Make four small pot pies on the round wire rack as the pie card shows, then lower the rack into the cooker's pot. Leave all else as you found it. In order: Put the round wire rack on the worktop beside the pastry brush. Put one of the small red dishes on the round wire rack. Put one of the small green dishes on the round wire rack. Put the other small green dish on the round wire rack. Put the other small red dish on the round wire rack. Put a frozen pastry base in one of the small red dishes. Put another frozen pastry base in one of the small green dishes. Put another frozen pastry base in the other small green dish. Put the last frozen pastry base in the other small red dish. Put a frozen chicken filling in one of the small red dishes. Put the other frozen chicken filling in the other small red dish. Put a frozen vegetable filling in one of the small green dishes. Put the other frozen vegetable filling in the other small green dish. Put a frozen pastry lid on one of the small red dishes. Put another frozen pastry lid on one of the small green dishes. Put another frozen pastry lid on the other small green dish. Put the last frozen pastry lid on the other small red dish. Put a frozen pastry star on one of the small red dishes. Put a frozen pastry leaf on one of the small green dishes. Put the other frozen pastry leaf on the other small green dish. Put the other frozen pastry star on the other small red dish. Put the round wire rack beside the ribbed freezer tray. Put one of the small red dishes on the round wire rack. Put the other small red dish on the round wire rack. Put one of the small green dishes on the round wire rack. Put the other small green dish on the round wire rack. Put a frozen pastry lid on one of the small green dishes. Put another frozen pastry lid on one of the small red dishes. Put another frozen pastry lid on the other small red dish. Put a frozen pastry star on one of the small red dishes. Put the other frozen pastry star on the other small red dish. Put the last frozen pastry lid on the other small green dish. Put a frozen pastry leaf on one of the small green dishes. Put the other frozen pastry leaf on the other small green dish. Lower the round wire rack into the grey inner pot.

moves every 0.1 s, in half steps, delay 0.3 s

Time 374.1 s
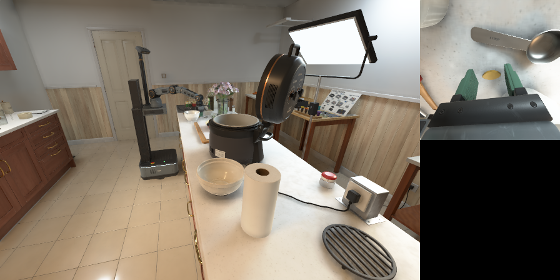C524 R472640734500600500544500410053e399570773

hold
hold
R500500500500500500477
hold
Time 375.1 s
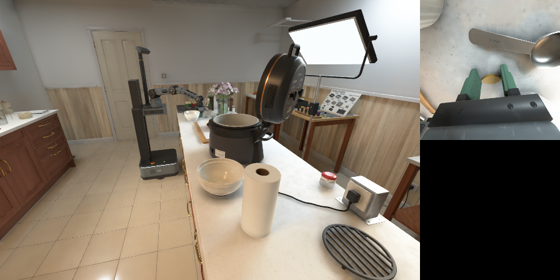C524 R472641734500600500544500410036e399571773

R500490500
R500482500
R500478500
R500484500
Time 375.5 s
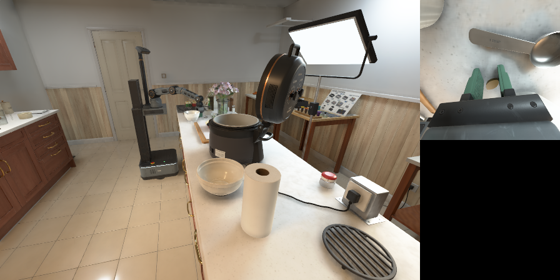C524 R472640734500600500544500410030e399570773

hold
hold
hold
R492502499500488500516
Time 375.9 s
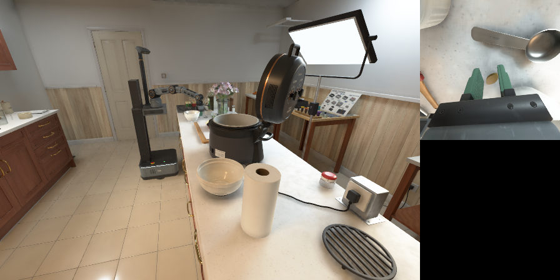C524 R472637734500600500544500410030e399569773

R485502496500474500500
R483502495500468500500
R485504494500468500500
R485504494500468500500
R485504494500470500500
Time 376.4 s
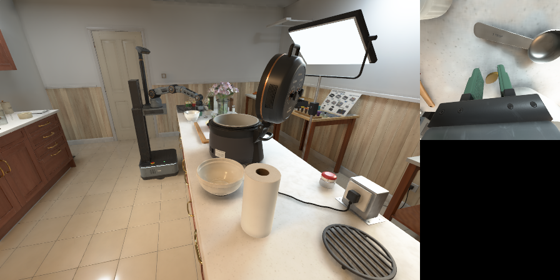C524 R470638734500600500554500416030e398565772

R489508498498482500500
R496514499
R500514500500498500500
R500510500
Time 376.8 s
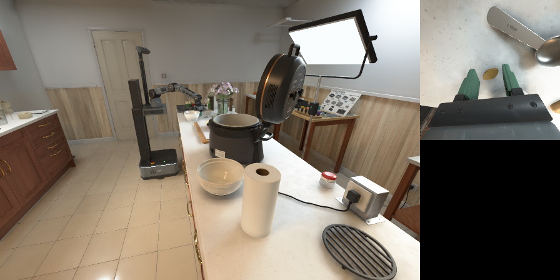C524 R467639733500600500571500430046e397562772

R500506500
hold
hold
R500500500500502500483
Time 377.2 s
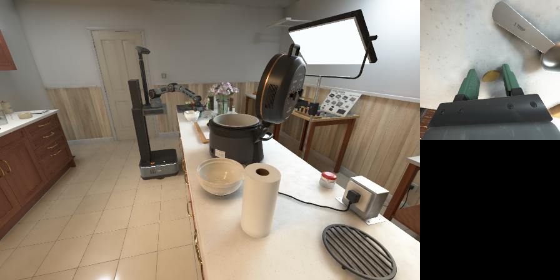C524 R467641733500600500572500431046e397563772

hold
R500500500500500500500
hold
hold
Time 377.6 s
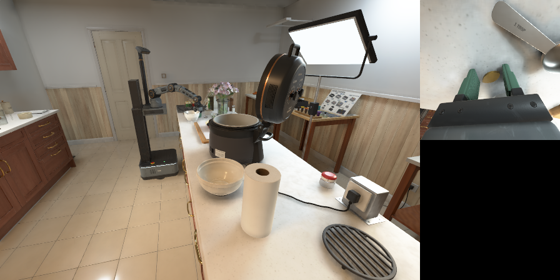C524 R467641733500600500572500430046e397563772

hold
hold
hold
hold
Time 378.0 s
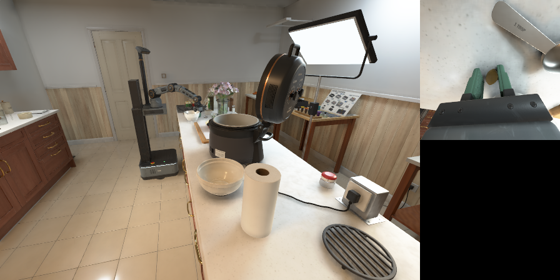C524 R467641733500600500572500431029e397563772

hold
R500498500500500500494
hold
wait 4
R502500500500500500496
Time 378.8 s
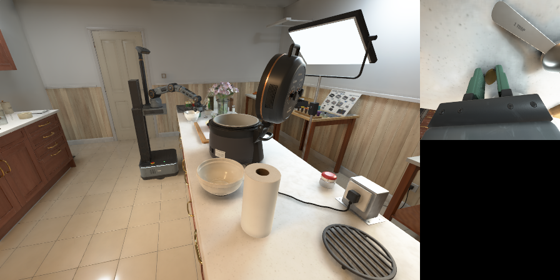C524 R467641733500600500572500431024e397563772

hold
hold
hold
R500498502
R500496502
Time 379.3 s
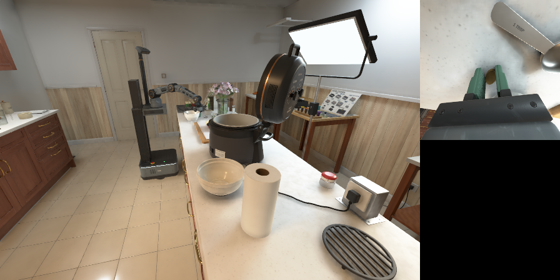C524 R467641733500600500572500431022e397564772

R502488502
R503482504
R505474507
R508470509
R509466509
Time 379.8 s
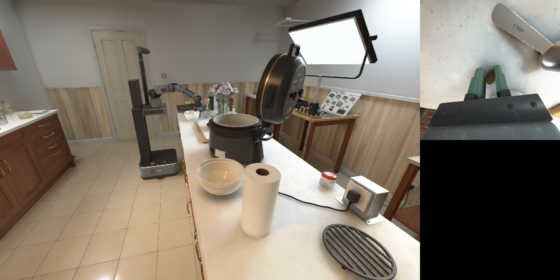C524 R467640733500600500572500431021e397563772

R508468509
R505474507
hold
hold
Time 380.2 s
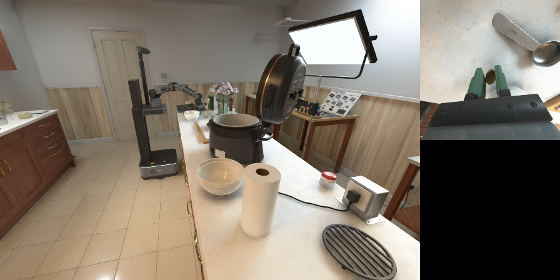C524 R469633735500600500572500431021e397560773

hold
R492490515500494500500
R485480535500488500500
R477472558500480500500
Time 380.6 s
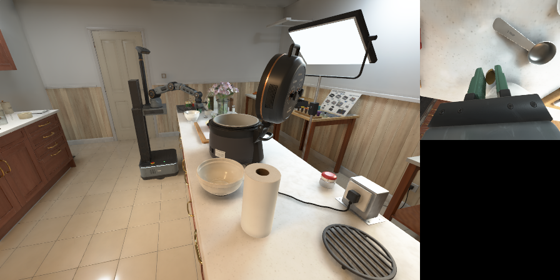C524 R470631735500600500572500431021e397560774

R470472576500472500500
R466474589500468500500
R462474593500466500500
R461476595500466502500
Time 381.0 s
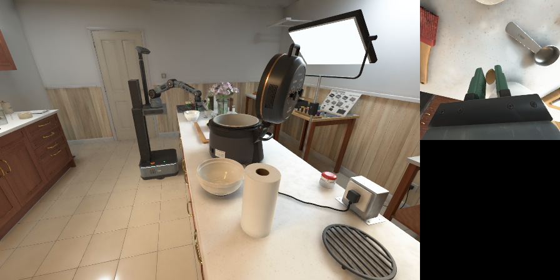C524 R466627744500600500579500439021e393546780

R461476595500466502500
R461478597500464500500
R461478597502464500500
R459478598502464502500
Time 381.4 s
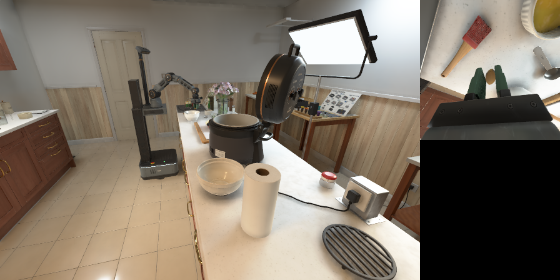C524 R458621764500600499592500460021e385531790

R461478597500466502500
R461478597500466502500
R461478597500464500500
R461478597502464500500
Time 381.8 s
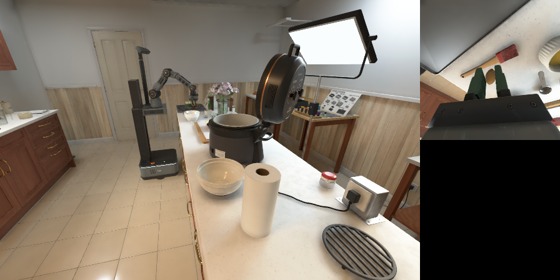C524 R450617784500600500599500486021e377522800

R461478597502464502500
R461480597500466502500
R461482599500466500500
R461486599500464500500
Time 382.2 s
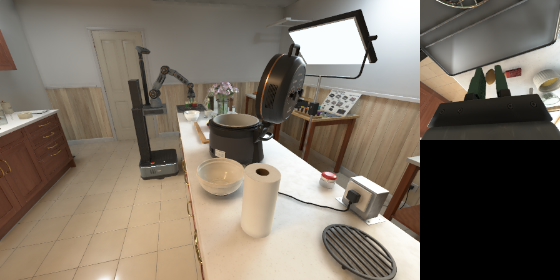C524 R442612805501600500599499511021e368516808

R461490597500464502500
R464504593502466502500
R469516584502470502500
R479532560500480500500
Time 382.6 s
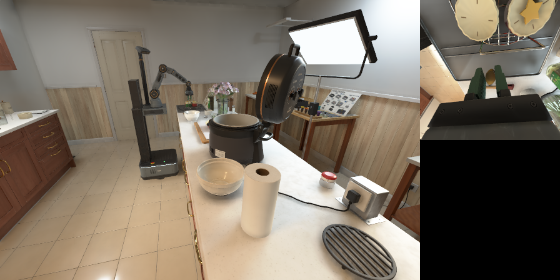C524 R433609826501600499593500537021e362513814

R489538532500488500500
R496526511
R498510502
hold
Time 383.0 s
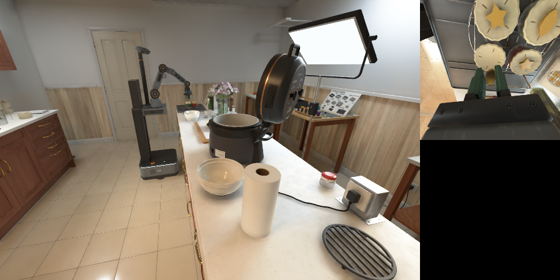C524 R427613841500600499585500553021e362514819

hold
R502508500
R500516500
R500524500
